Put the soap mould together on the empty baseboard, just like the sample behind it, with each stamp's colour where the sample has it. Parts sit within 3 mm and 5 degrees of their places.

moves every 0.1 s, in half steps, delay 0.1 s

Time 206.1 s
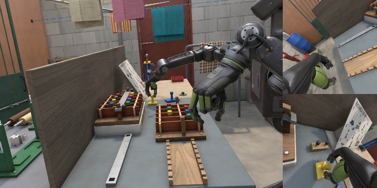C514 R511594614500600499436501577029t515525624i523569625m506568625r490540566l478539560e603532602 L539556393500600501600500509033t515477625i523429626m507429625r490460566l478461559e607553352

R502498500t500504500i500496500m500495500
Ri500496500m500495500
Rt500504500i500496500m500495500
Rt500504500i500496500m500494500
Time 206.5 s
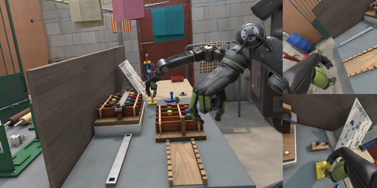C514 R511594614500600499436501577021t515528624i523565625m506563626r490540566l478539560e603532602 L539556393500600501600500509033t515477625i523429626m507429625r490460566l478461559e607553352

Rt500504500i500496500m500494500
Rt500499500i500496500m500499499
Ri500495500
Rt500506499i500499500m500496499
Rt501512497i500499499m500494498r500500497l501501498
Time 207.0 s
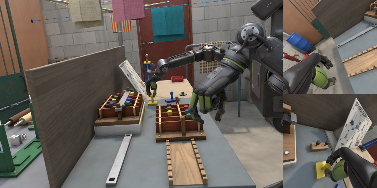C514 R511594614500600499436501577018t515528625i524560626m506561625r490540566l478539560e603532602 L539556393500600501600500509033t515477625i523429626m507429625r490460566l478461559e607553352

Rt500510498i500500499m500495499
Rt500509498i499498499r500500497l501500497
R502494500t500509498i499497499m499495498r500500497l500500498
R502474500r500500497l500500498
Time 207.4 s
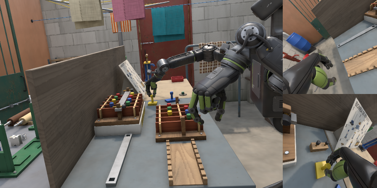C514 R511594614500600499436501577015t516530625i524561625m507560626r490540563l479539557e603532602 L539556393500600501600500509033t515477625i523429626m507429625r490460566l478461559e607553352

R502448500m499494498r500500497l501500498e506476498
R504418498r500500497l501501498e508464496
R506396490l500501498e510458494
R517390471r500501497l500500498e516452495
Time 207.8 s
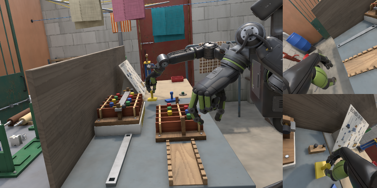C514 R511581614500600499436501577015t516530625i523561625m506559626r490540560l479540554e605526601 L539556394500600501600500509033t515477625i523429626m507429625r490460566l478461559e607553352

R530400447500498500500l500500498e524454499
R543430424502496502500e530460503
R552462404t500510497i500496499m500494497r500501499l500501499
R558486394502498500500t500511497m500493497r500501499l500501499
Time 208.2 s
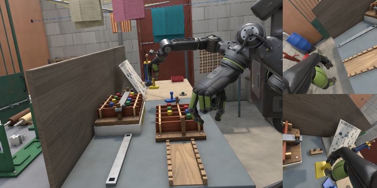C514 R520563597499600501434499575015t516530625i524561625m506559626r490541557l479540552e611517602 L539556393500600501600500509033t515477625i523429626m507429625r490460566l478461559e607553352

R558494390502496500500t500512497i499495499
R558500388502496500500m500493497r499501499l500501499
R558502388502496500500r499501499e497474486
R558500388502496500500e489470480
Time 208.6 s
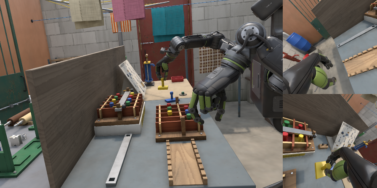C514 R532562573497600503432496573015t516531625i523561625m506559626r490542556l478542551e612513601 L539556393500600501600500509033t515477625i523429626m507429625r490460566l478461559e607553352

R558500388500496500500e479470473
R556502390500496500500e471470465
R556510392502496500500e464470457
R552526404e458478454
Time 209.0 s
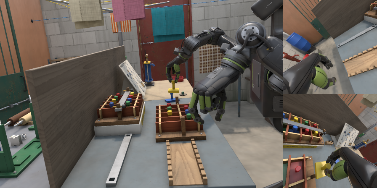C514 R543562553496600505430494572015t516531625i523561625m506559626r490543556l478542551e607506593 L539556393500600501600500509033t515477625i523429626m507429625r490460566l478461559e607554352

R541540419500498500500
R526548451
R513546478
R504528496t499510497i500497499
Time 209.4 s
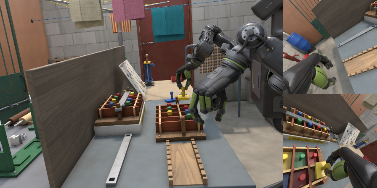C514 R550571538496600506430493571015t516531625i523561625m506559626r490543556l478542551e598506587 L539556393500600501600500509033t515477625i523429626m507429625r490460566l478461559e607553352

Rt499508498m500494497
hold
hold
R500506500502496502500i499498499
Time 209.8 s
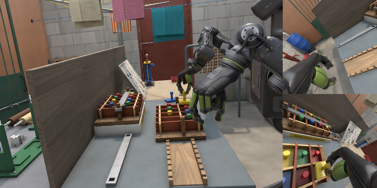C514 R551573538496600505430493571015t515530625i524561625m506559626r490543556l478542551e598507587 L539556393500600501600500509033t515477625i523429626m507429625r490460566l478461559e607553352

R500514502504494502500
R500516502
R500514502
R502508500
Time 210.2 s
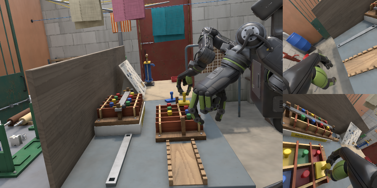C514 R550576538495600507428491569015t515530625i523561625m506559625r490543556l478542551e597508586 L539556393500600501600500509033t515477625i523429626m507429625r490460566l478461559e607553352

R506504496
R504502498t500510497i500497499
R500506502498500498500
R496514508494500494500
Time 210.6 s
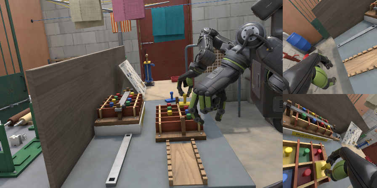C514 R551577537495600507428492569015t515530625i523561625m506559625r490543556l478542551e596509586 L539556393500600501600500509033t515477625i523429626m507429625r490460566l478461559e607553352

R494522512488500492500m500493497
R496530510e502516512
R498536504
R500534500m499493497
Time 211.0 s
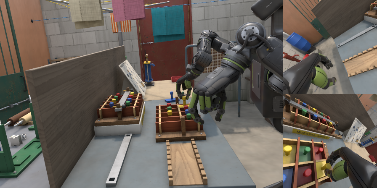C514 R550583538500600501428499569015t515530624i524561625m507559625r490543556l478542551e596512588 L539556394500600501600500509033t515477625i523429626m507429625r490460566l478461559e607553352

R502528500t500511497
R502518502
R500510502
R500502502
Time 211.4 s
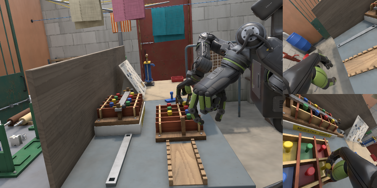C514 R550589538499600502427498569015t515530624i524561625m506559625r490543556l478542551e594515588 L539556393500600501600500509033t515477625i523429626m507429625r490460566l478461559e607553352

hold
hold
Rt500505499i500498500m500496499
Rt499500500i500499500m500499500
Rt500498500i500502500m500502500
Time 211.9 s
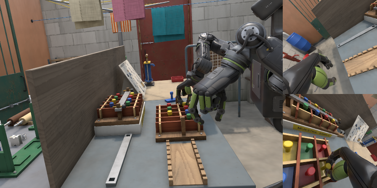C514 R550589538499600502427498569016t515530625i524561625m506560626r490543556l478542551e594515588 L539556393500600501600500509033t515477625i523429626m507429625r490460566l478461559e607553352

Rt500496500i500505500m500504500
Rt500491500i500510500m500512500r500499502l500499501
Ri500508500m500512499r501497503l500500503
Rt500496500m500507499r500498506l500499503
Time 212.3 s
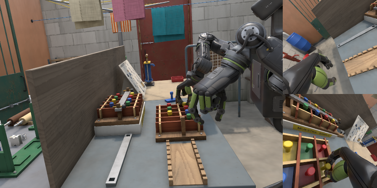C514 R550589538499600502427498569033t515522625i524570625m506570626r490541557l478541552e594515588 L539556393500600501600500509033t515477625i523429626m507429625r490460566l478461559e607553352

Rr500499504l501498506
Rt500501500r500500503
Rr500500502l500500503
Rr500500502l500500502
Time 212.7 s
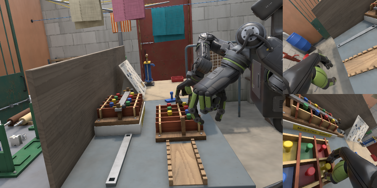C514 R550589538499600502427498569035t515522625i524571625m506572625r490540562l478540558e594515588 L539556393500600501600500509033t515477625i523429626m507429625r490460566l478461559e607553352

Rr500500502
Rr500500502
Rr500500502
R502488502r500500502l501500501
R502466504
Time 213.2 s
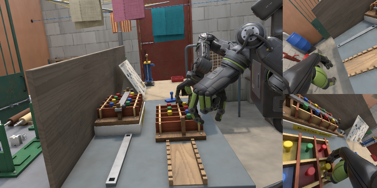C514 R550588538499600502428498569035t515522625i524571625m506571625r490540565l478539559e594515588 L539556393500600501600500509033t515477625i523429626m507429625r490460566l478461559e607553352

R499450522500496500500
R498448556498492500500
R495460588498486500500e588504567
R494480610500482500500e599522572
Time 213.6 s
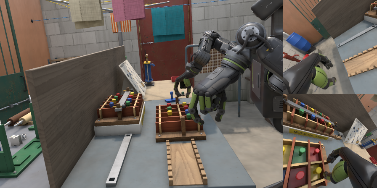C514 R549578549500600501423499564035t515522625i524571625m506571625r490540566l479540560e607513598 L539556393500600501600500509033t515477625i523429626m507429625r490460566l478461559e607553352

R494494620500480500500e602542568
R494500620498480500500e602552560
R492500620500480500500e594548545
R492500620500480500500e581546531
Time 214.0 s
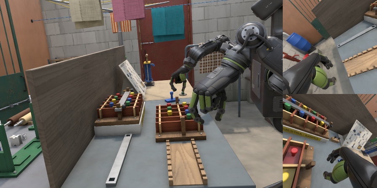C514 R547578578500600500414500550035t515522625i524571625m506571625r490540566l479540560e629523611 L540556393500600501600500509033t515477625i523429626m507429625r490460566l478461559e607553352

R494500620500482500500e571542523
R494500620500482500500
R494500620500480500500
R494502620500480500500
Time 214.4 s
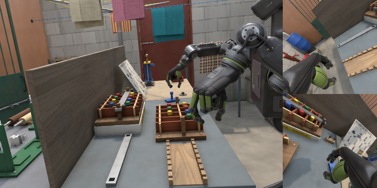C514 R546578604500600498407501538035t515522625i524571625m506571625r490540566l479540560e642531615 L540556393500600501600500509033t515477625i523429626m507429625r490460566l478461559e607553352

R492510612500480500500
R492524598502482500500
R495536572502488500500
R499540538
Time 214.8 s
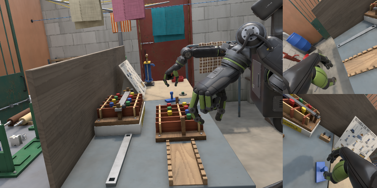C514 R545583622501600498404501528035t515522625i524571625m506571625r490540566l479540560e644535615 L540556394500600501600500509033t515477625i523429626m507429625r490460566l478461559e607553352

R500530512
R500514502
hold
hold
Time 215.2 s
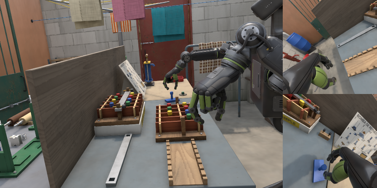C514 R544587623501600499404501527035t515522625i524571625m506571625r490540566l479540560e644536615 L540556394500600501600500509033t515477625i523429626m507429625r490460566l478461559e607553352

hold
R496514500500498500500e494496500
R494530500e492498500
R496534500e496502500
R500528500
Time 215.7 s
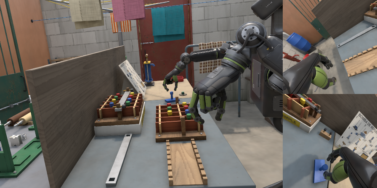C514 R544591623501600499404501526035t515522625i524571625m506571625r490540566l479540560e643536615 L540556394500600501600500509033t515477625i523429626m507429625r490460566l478461559e607553352

R500514500
hold
hold
hold
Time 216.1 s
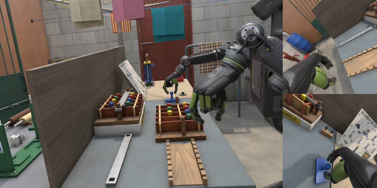C514 R544594623501600499404501527035t515522625i524571625m506571625r490540566l479540560e643536615 L540556394500600501600500509033t515477625i523429626m507429625r490460566l478461559e607553352

Rt500506499i500496500m500496500
hold
Rt500505500i500496500m500496500
Rt500503500i500495500m500496500
Rt500503500m500496500
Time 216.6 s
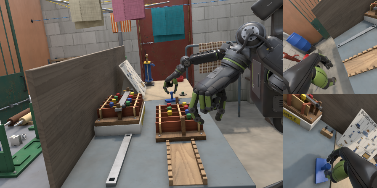C514 R544594623501600499404501527024t515527624i524566625m506567625r490540566l479540560e643536615 L540556394500600501600500509033t515477625i523429626m507429625r490460566l478461559e607553352

Rt500504500i500495500m500496500
Rt500504500i500495500m500496500
Rt500501500i500495500m500496500
Rt500499500i499500500m500496500
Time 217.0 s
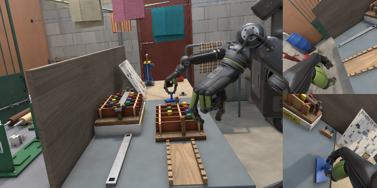C514 R544594623501600499404501527017t515529625i524562626m506562625r490540566l479540560e643536615 L540556394500600501600500509033t515477625i523429626m507429625r490460566l478461559e607553352

Rm500496501
Rm500495500
Rt500505499i500497499m500500499
Rt500510498i500494499m500499498r500500498l500500498
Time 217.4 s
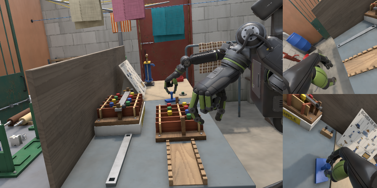C514 R544594623501600499404501527018t515528625i523562625m506559626r490540566l479540560e643536615 L540556394500600501600500509033t515477625i523429626m507429625r490460566l478461559e607553352

Rt500508498i500496499r500500497
Ri499496499m500498499l500500497
Rt501507498i499495499m500497499r500500497
R500486498t501508498r500500497l501500498
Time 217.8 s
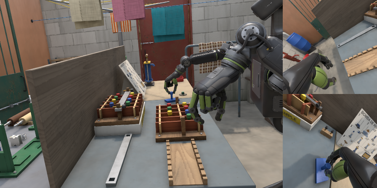C514 R544594623501600499404501527016t515530624i524561626m506560625r490540563l479540557e643536615 L540556394500600501600500509033t515477625i523429626m507429625r490460566l478461559e607553352

R500464498l501501498
R498432498r500500497l501501498
R498404492
R497392474500502500500t501509498i499494498m500497499r500501497l500500498
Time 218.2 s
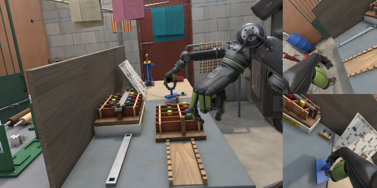C514 R544581622500600499404501527015t515530624i524561626m506559625r490540560l479540554e643534615 L540555394500600501600500509033t515477625i523429626m507429625r490460566l478461559e607553352

R494396446500504500500t502510497m500496498l500500498e486464493
R489416418500506498500t502511497i499493497r500501498l500500498e478460491
R484448395498508498500l500501498e468460489
R482474381498508498500r499501499e462462487
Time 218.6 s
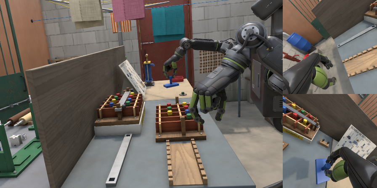C514 R541563606501600498405501531015t515530624i524561625m507559625r490541557l479541552e639526613 L540555394500600501600500509033t515477625i523429626m507429625r490460566l478461559e607553352

R482490377498508498500e455462482
R482498377498510498500e445460478
R480500377498510498500r500501499e437458472
R481498375498508498500e429456463
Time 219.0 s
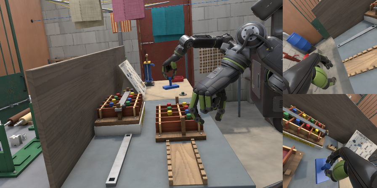C514 R537562579502600498407503537015t515530624i524561625m507559625r490542557l478541551e627517608 L539555394500600501600500509033t515477625i523429626m507429625r490460566l478461559e607553352

R483498375498508498500e426456455
R482498377496510500500e424456447
R482500377496510500500e422458437
R482498377498510500500e421462427
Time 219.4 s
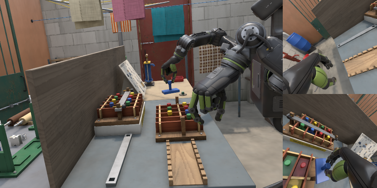C514 R533563551502600496410504544015t515530624i524561625m507559625r490542556l478541551e610508597 L539556393500600501600500509033t515477625i523429626m507429625r490460566l478461559e607553352

R484498377498510498500e423466419
R482498377498508498500e425470409
R482498379498508500500e431476403
R484500379496510500500e438484400
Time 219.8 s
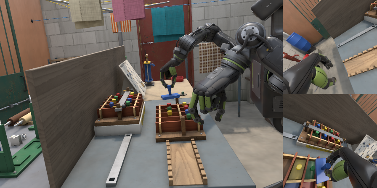C514 R530563524503600495413505550015t515530624i524561625m507559625r490542556l478541551e594501577 L539556393500600501600500509033t515477625i523429626m507429625r490460566l478461559e607553352

R484504381496510500500e442492396
R486514389498508500500e448502398
R488530401498506500500t503511497i498493498r500501499e455512404
R491542428498506500500
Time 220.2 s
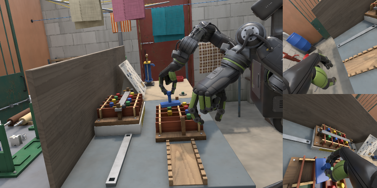C514 R526566499504600494417506555015t515530624i524561625m507559625r490542556l478541551e583501556 L539556393500600501600500509033t515477625i523429626m507429625r490460566l478461559e607553352

R495544462
R498532488
hold
R502500502
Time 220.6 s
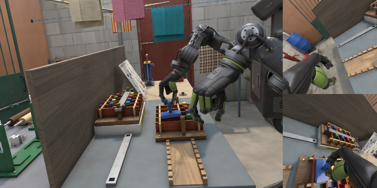C514 R525574494504600493418507557015t516530624i523561625m507559624r490543556l478542551e579505550 L539556394500600501600500509033t515477625i523429626m507429625r490460566l478461559e606553352

hold
hold
R504506502498502504500
R506512502496504508500
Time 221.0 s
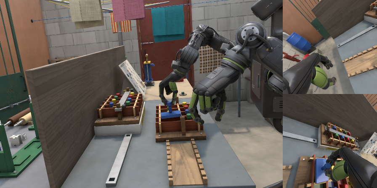C514 R526574494502600493418506557015t516530624i523561625m507559624r490543556l478542551e579505551 L539556393500600501600500509033t515477625i523429626m507429625r490460566l478461559e606553352

R506514502
R502510504
R498506506
R496502508
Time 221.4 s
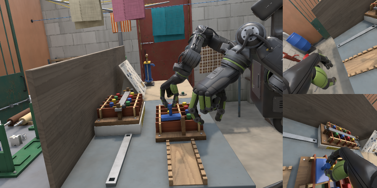C514 R526577494500600491419505558015t516530624i523561625m507559624r490543556l478542551e579506551 L539556393500600501600500509033t515477625i523429626m507429625r490460566l478461559e606553352

R498504506
R502506502502502502500
R504514496508502504500
R506520490512500506500e487514476
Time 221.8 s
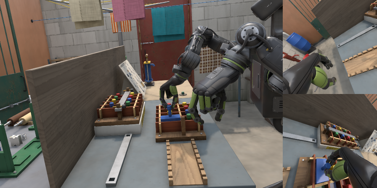C514 R526579495498600494419502559015t516530624i523561625m507559624r490543556l478542551e578506550 L539556393500600501600500509033t515477625i523429626m507429625r490460566l478461559e606553352

R506530492t501510497i499492497e480530487
R504536500e480542501
R500534504500500500500e484538503
R500526502e486534501
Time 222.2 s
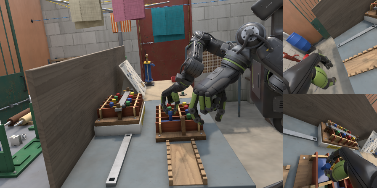C514 R526587494497600497419499559015t516530624i524561625m507559624r490543556l478541551e574514549 L539556393500600501600500509033t515477625i523429626m507429625r490460566l478461559e606553352

R502516500e490526502
R502510502e492522502
hold
hold
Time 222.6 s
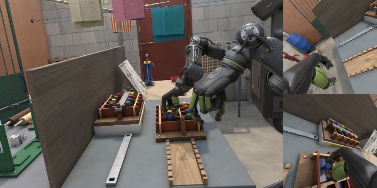C514 R526589494497600498419499559015t516530624i524561625m507559624r490543556l478542551e573518550 L539556393500600501600500509033t515477625i523429626m507429625r490460566l478461559e606553352

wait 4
R502498502
hold
hold
Rt501505499i499496499m500499500 Lt500505500i500495500m500495500
Rt499500500i500499500m500499500
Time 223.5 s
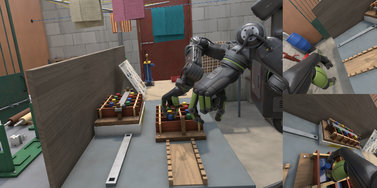C514 R526589494497600497419499559015t516530624i524561625m507559625r490543556l478542551e573518550 L539556393500600501600500509038t515479625i523427626m507427625r490460566l478461559e607553352

Rt500498500i500502500m500502500
Rt500496500i500504500m500504500
Rt500492500i500509500m500512500r500499502l500499502
Rt500493500i500509500m500511500r500497503l501497503
